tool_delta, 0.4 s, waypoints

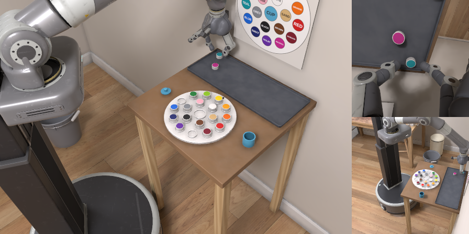R 122 832 1177, 6 99 10, -73 -2 68, 45, tips 0 -35 175, 30 125 157, 0 33 178, -30 124 157. Base. Camera 1687, -5 72 69, 100 7 0

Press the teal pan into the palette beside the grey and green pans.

R486505505500499501501t500499500i500500500m500500500r500500500 B500500500
